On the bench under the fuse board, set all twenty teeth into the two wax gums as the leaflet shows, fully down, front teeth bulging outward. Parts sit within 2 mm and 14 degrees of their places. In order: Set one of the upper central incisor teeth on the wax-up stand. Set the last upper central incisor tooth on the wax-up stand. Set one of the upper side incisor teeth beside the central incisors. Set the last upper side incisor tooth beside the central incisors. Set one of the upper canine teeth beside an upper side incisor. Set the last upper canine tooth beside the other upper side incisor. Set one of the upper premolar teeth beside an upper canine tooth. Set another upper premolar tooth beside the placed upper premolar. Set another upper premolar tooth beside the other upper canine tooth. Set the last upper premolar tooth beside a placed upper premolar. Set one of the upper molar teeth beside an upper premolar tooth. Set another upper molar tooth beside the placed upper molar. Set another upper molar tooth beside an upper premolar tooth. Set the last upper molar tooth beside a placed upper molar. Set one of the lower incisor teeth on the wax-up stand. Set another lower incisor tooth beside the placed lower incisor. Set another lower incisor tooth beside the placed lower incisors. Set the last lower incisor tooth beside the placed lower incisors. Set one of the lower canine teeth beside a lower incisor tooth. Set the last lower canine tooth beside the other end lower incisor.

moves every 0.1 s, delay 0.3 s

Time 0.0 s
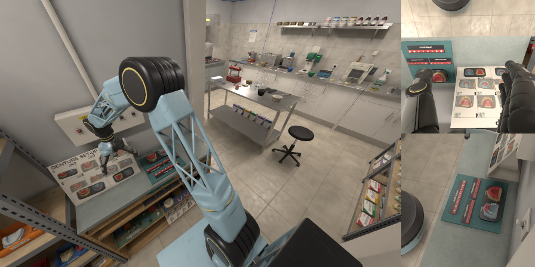C540 R383658376500600500418500443152t500408676i530590678m500590678r470590678e472529331

hold
Ri500503499r500503499
Ri500513494r500513494
Ri500520490r500520490
Ri500528482r500528482
Ri500522485r500522485
Ri500515489r500515489
Ri500507494r500507494
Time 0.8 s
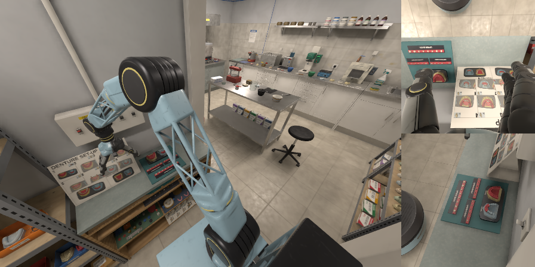C540 R383657376500600500418500443152t500408676i530609669m500590678r470609669e472529331

hold
hold
R509501501t500504500m500497500
R522502503t500507500m500493500
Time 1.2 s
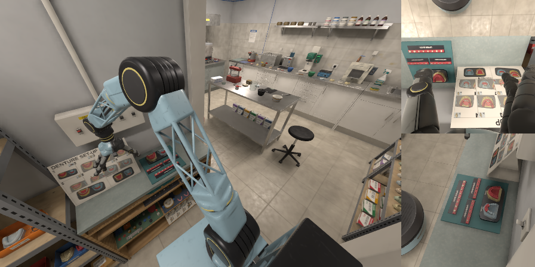C540 R383657376500600500418500443152t500407676i530622659m500590678r470622659e472529331

R535505507t500510500m500490500
R542510510t500510500m500490500
R543514513t500510499m500490499
R542517515t500508499m500490499
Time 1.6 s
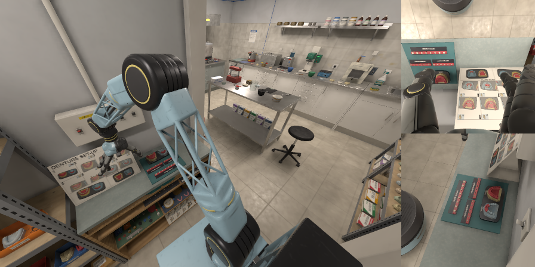C540 R391659377500600500418500443146t500414676i530621660m500583679r470621660e477527331

R541518517t500507499m500489499
R540520518t500506500m500489500
R539521519t500507500m500489500
R539522520t500507500m500489500
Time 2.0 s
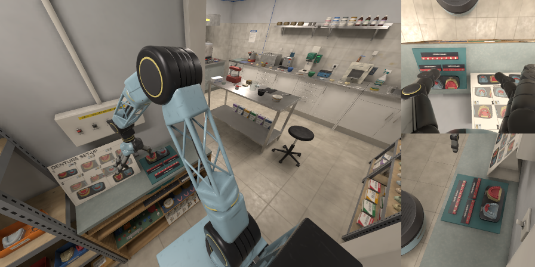C540 R410666384500600500418500443122t500425676i530621660m500570678r470621660e484524333

R538522520t500508500m500489500
R537523520t500509500m500489500
R536523521t500509500m500488498
R536524521t500509500m500488493
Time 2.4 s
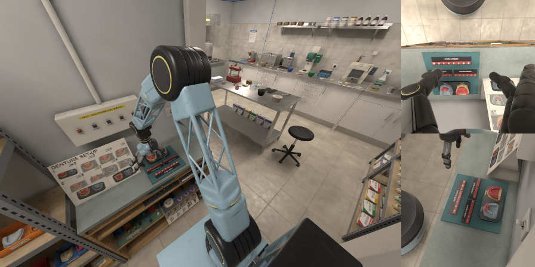C540 R426675392500600500418500443101t500432676i530621660m500557678r470621660e489525338

R532522519t500509500m500488488
R526518516t500509500m500489485
R516512510t500509500m500490489
Rt500510496m500490494
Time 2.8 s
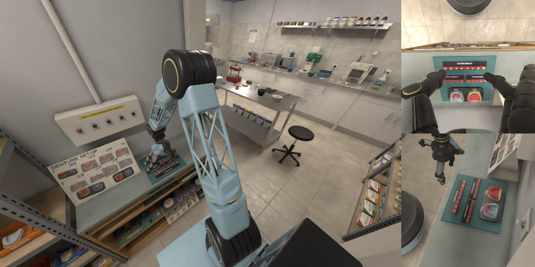C540 R441685401500600500418500443076t500442676i530621660m500541671r470621660e493529346

R501500500t500511491m500490498
Rt500511487m500490500
Rt500511485m500489500
Rt500510489m500495500
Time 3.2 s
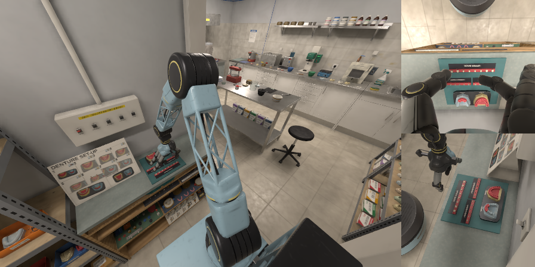C540 R445688403500600500418500443052t500454673i530621660m500528660r470621660e495530349

Rt500509494m500495500
R499500500500501500500t500507499
R498501499500502501500t500506501
R496501498499504502500t500505501
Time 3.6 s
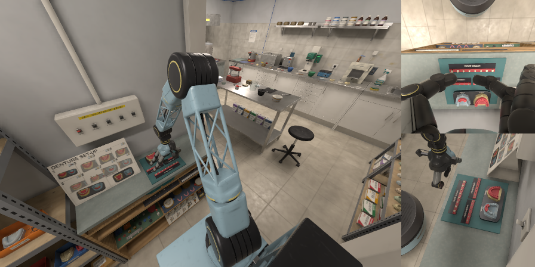C540 R445688403500600500417500443029t500467657i530621660m500519660r470621660e494530349

R494502497499506502500t500507500
R492502498499508503500
R490503497499509504500t500506500
R489503497498510505500t500505500
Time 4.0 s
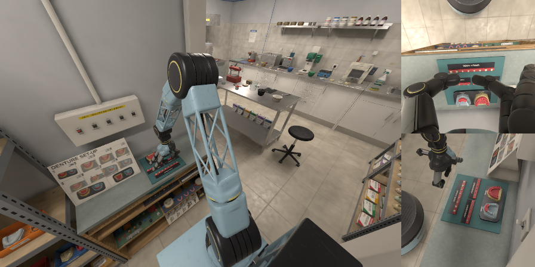C540 R443689403498600499414498448021t500473658i530621660m500517660r470621660e494530349

R488503496498512505500t500500499m500499499e497502501
R487503496498514505500t500502498i500502498m500495497r500502498
R485503496497515506500t500501500i500504497m500500499r500504497
R484503497497517506500t500502500m500498500
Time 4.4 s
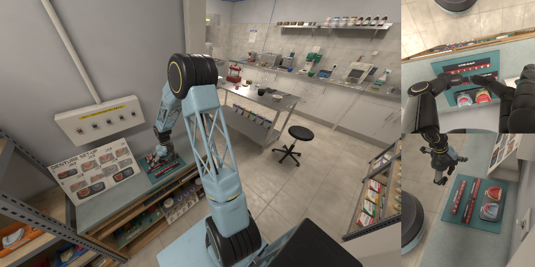C540 R439690401491600498408491463015t500479658i530621660m500517660r470621660e493531350

R483503498497519506500t500504499i500500499m500496499r500500499
R482503497496520507500t500501500i500502498m500502501r500502498
R482503498495521507500
R483504501495523507500e498504505
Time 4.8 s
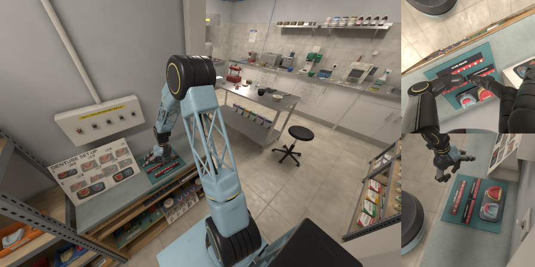C540 R432691400483598497402483488011t500480658i530623658m500514659r470623658e493532351

R482504501495524507500e497504504
R481503501495525507500e499504505
R482502503494526508500e500504506
R484503505493528508500e501504507
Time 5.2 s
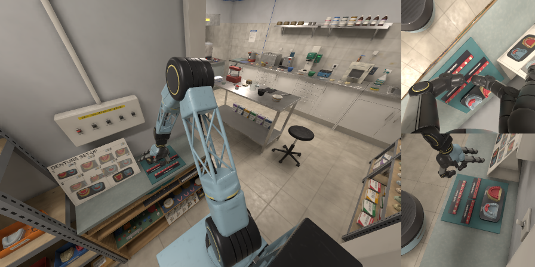C540 R424693400472596497406474523013t500481657i530625657m500517660r470625657e492534353

R485504505493529507500
R487504506493529506500
R488504507492530506500
R490504508492531506500
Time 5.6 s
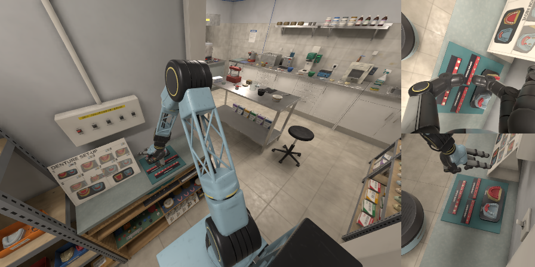C540 R416694401462593502427469561013t500481657i530625657m500517660r470625657e491536355

R492505509491532506500
R494506509491532506500e501506508
R497508509491532505500e500506507
R499508508491533505500e500506507
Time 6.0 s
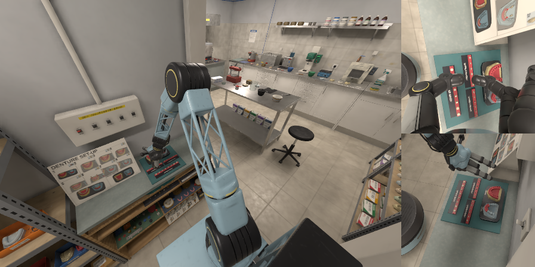C540 R411696405457590509466475591013t500481657i530625657m500517660r470625657e490538358

R501508508490533505500e501506507
R504509508490533504500e501506508
R505510508490533503500e501507508
R505509508491533503500e501506508
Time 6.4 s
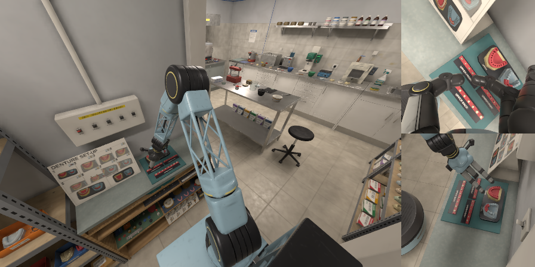C540 R411700409457589517515489598013t500481657i530625657m500517660r470625657e489540360

R505507510491534503500e502506507
R505505511492534503500e502506507
R505504513491537503500e503507508
R503501513492535503500e504506508
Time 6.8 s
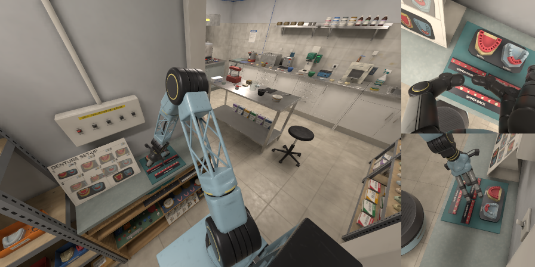C540 R413704413462590524558503582013t500481657i530625657m500517660r470625657e489543363

R503499512494532502500e504505507
R504498509494530502500e503505506
R504499506493529502500e503505506
R504499503492529501500e503505506
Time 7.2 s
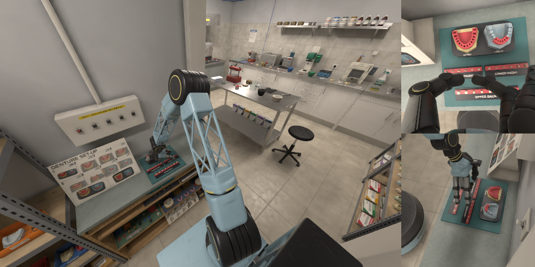C540 R415704418473592530591514540013t500481657i530625657m500517660r470625657e491545366

R505499499492527501500e503505506
R503499496492525500500e504504506
R504499494492524500500e504505506
R504499492492523500500e504505506
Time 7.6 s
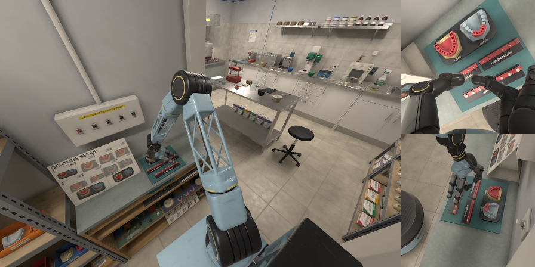C540 R417704419483594528598519496013t500481657i530625657m500517660r470625657e492547369

R503499490492522500500
R502498489492520499500
R500498489492518499500
R500497489492516499500
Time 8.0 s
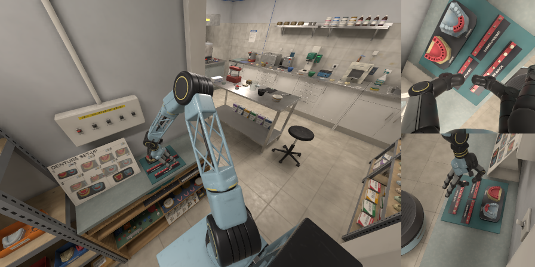C540 R419704416492597521590516460013t500481657i530625657m500517660r470625657e494549371

R501497489492515499500e507505506
R500497489493513500500e507504506
R500498490494511500500e504503505
R499497490495510499500e502503504
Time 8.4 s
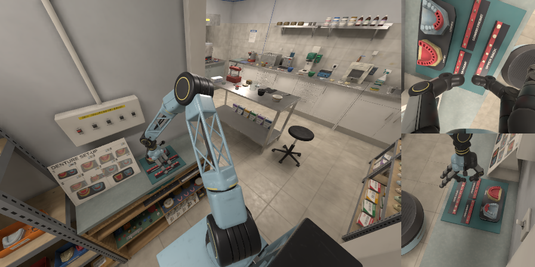C540 R419702411497599511577509437013t500481657i530625657m500517660r470625657e495550372

R499498492495508499500e502503503
R500498493496507499500e502503502
R500498495497505499500e502502502
R500498496498503500500
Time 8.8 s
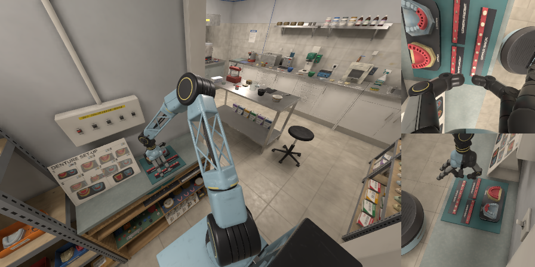C540 R419702406499600504567503425013t500481657i530625657m500517660r470625657e496551374

R499499498498502500500
R500500499499501500500
R500500500
hold
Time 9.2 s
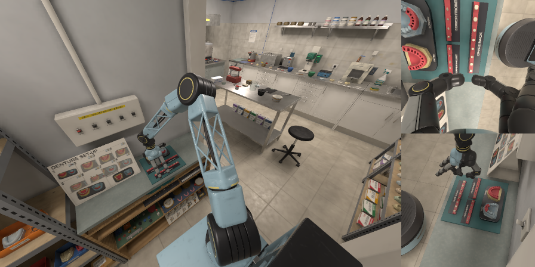C540 R419701405500600500562500422013t500481657i530625657m500517660r470625657e497552374

hold
R495511507501500500500t500501500m500499500
R490523514501500501500
R483530521502500502500t500504498i500497502m500494497r500497502
R481530525t500501500i500500501m500499500r500500501
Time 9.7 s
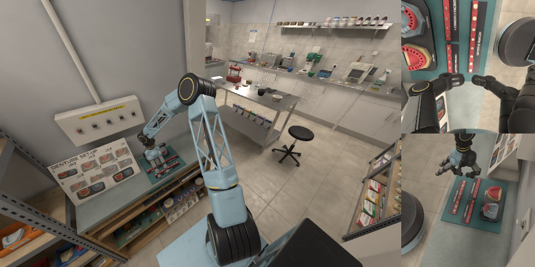C540 R419701405500600500562500421013t500481657i530625657m500517660r470625657e496553375

R484527520503500502500
R489524514503500502500t500505498i500498502m500492497r500498502
R495517507t500500501i500501499m500500501r500501499
R498511503502500501500t500501500i500501500m500499500r500501500
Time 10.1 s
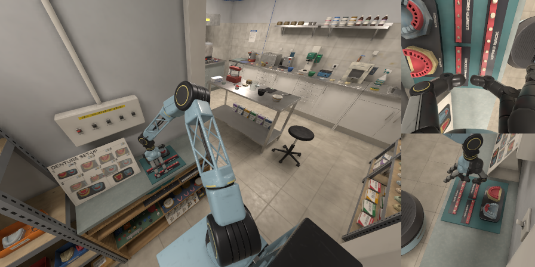C540 R412713414498600502562503421008t500483657i530623658m500514659r470623658e490565382

R499506501t500505498i500497503m500493497r500497503
Rt500500501i500501499m500501501r500501499
Rt500502500i500499501m500497500r500499501
R501499500t500498502i500502498m500505503r500502498
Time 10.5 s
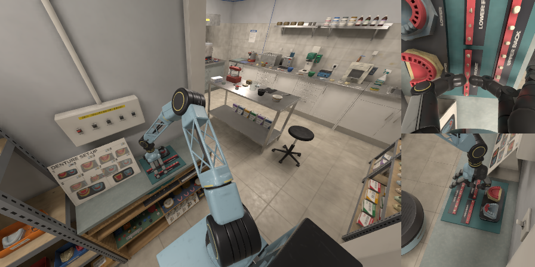C540 R409720417497600505562506422005t500484657i530624657m500512659r470624657e487569383

Rt500499501
hold
hold
R500505500
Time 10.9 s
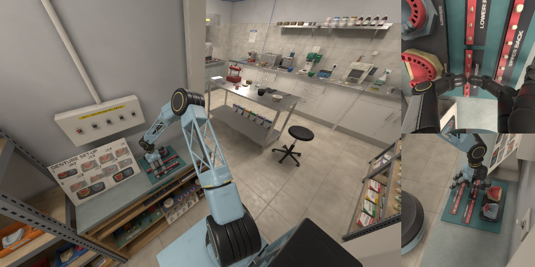C540 R409720417496600505562506422002t500486657i530624658m500511659r470624658e487569383

R500510500
R500510500
R500507500
hold
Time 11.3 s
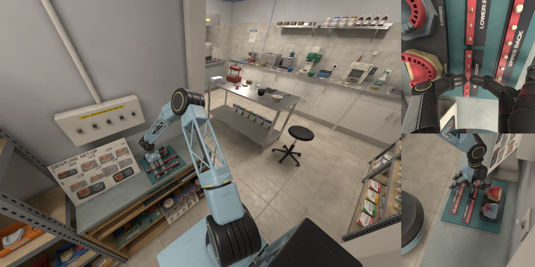C540 R409722417496600505562506422005t500485658i530624657m500513660r470624657e486570384

Rt500502500m500498500
R500500500500499500500t500505500m500495500
R500500500500498500500
Rt500504500m500500499
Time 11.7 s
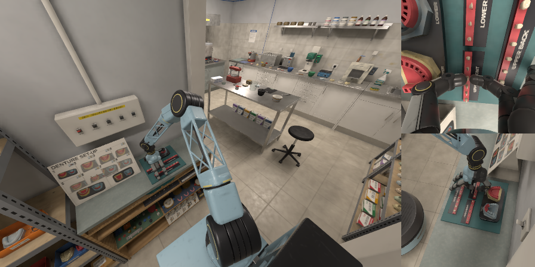C540 R409724417496600505562506422005t500485658i530624657m500513660r470624657e486571384

Rt500501499i500499501m500495497r500499501
Rt500503497i500493506m500490494r500493506
Rt500505496m500486492
Ri500492506r500492506
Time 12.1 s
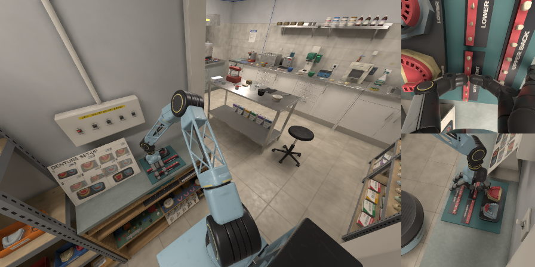C540 R409724417496600505563506423002t500488658i530624657m500513661r470624657e486571384

Rt500506496i500492506r500492506
Ri500492506r500492506
Ri500492506r500492506
R499499501
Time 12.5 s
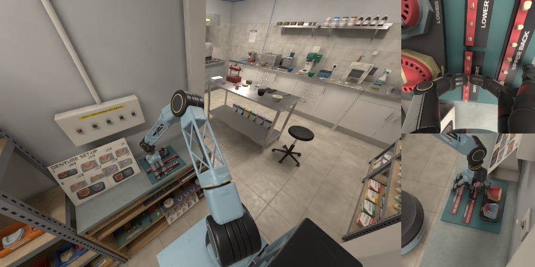C540 R409724417497600505563506423001t500487658i530618663m500512661r470618662e486571385

R499497501i500492505m500488493r500492505
R500494500t500508495i500492505m500491495r500492505
R500490500i500492505r500492505
R500485501500499501500i500492505r500492505
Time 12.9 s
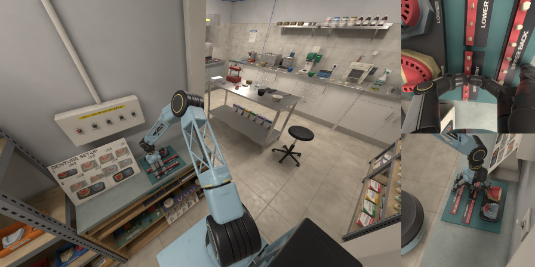C540 R409724417497600504563505423000t500487658i530613666m500509659r470613666e486571385

R499479505500496501500t500507496i500492505r500492505
R497475512500493500500i500492505r500492505e510492499
R491478524500490500500i500494503r500493504e507504505
R485486533500488500500e505516511
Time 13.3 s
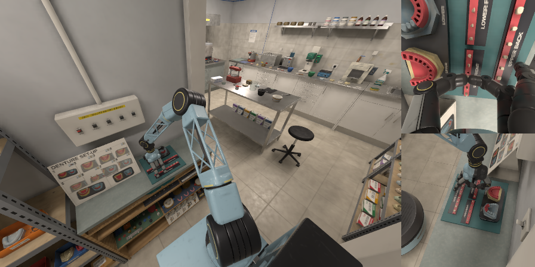C540 R409717418496600505565506424000t500488658i530603672m500509659r470604672e489568384

R486496531500489500500
R487501523500490500500i500498501r500499500
R491502513500493500500
R494502507500496500500
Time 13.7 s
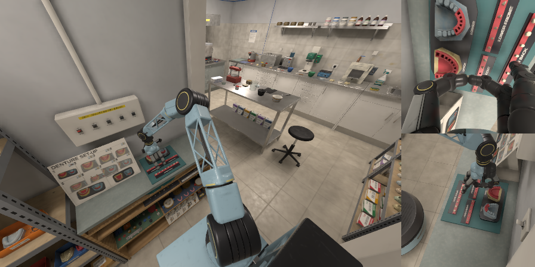C540 R404711429496600504576506436000t500488658i530597675m500509659r470597676e491572387

R498501503t500507495i500498500m500491496r500498501
hold
R500500500501500501500
hold
